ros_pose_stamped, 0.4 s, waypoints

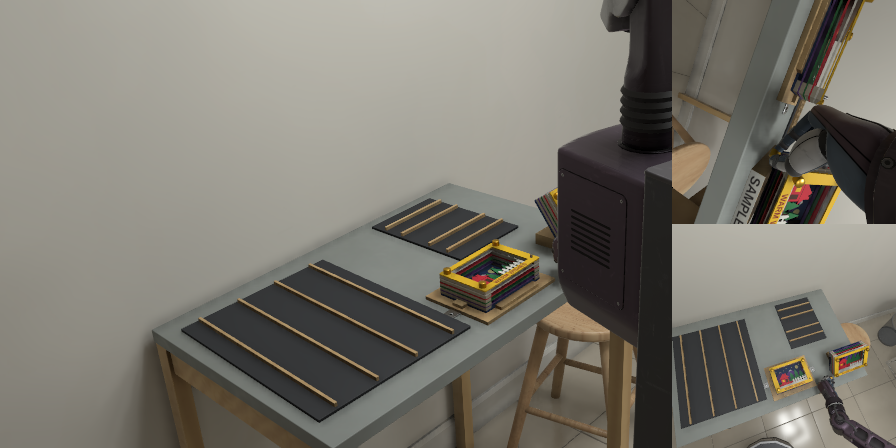R 538 -290 30, 66 -57 -49, 62 78 -7, 2, tips 13 27 105, 14 44 106, 5 38 54, -8 35 48, -18 34 44. Base. Camera -648 676 834, 84 -34 -42, -42 -90 -11
pose: {position: {x: 0.5379, y: -0.2905, z: 0.0299}, orientation: {x: 0.265, y: 0.821, z: -0.196, w: 0.467}}
gripper: {position: 0.0016}
thumb: {thumb_x: 0.0130, thumb_y: 0.0267, thumb_z: 0.1047}
index: {index_x: 0.0138, index_y: 0.0442, index_z: 0.1057}
middle: {middle_x: 0.0053, middle_y: 0.0376, middle_z: 0.0540}
ring: {ring_x: -0.0081, ring_y: 0.0352, ring_z: 0.0483}
little: {little_x: -0.0181, little_y: 0.0341, little_z: 0.0440}
base: {forward: 0.0000, left: 0.0000, turn_left: 0.000}

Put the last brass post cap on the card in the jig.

pose: {position: {x: 0.5302, y: -0.2568, z: 0.0720}, orientation: {x: 0.344, y: 0.835, z: -0.196, w: 0.383}}
gripper: {position: 0.0000}
thumb: {thumb_x: 0.0142, thumb_y: 0.0358, thumb_z: 0.1020}
index: {index_x: 0.0146, index_y: 0.0402, index_z: 0.1039}
middle: {middle_x: 0.0053, middle_y: 0.0377, middle_z: 0.0540}
ring: {ring_x: -0.0081, ring_y: 0.0344, ring_z: 0.0489}
little: {little_x: -0.0178, little_y: 0.0341, little_z: 0.0440}
base: {forward: 0.0002, left: -0.0002, turn_left: 0.000}
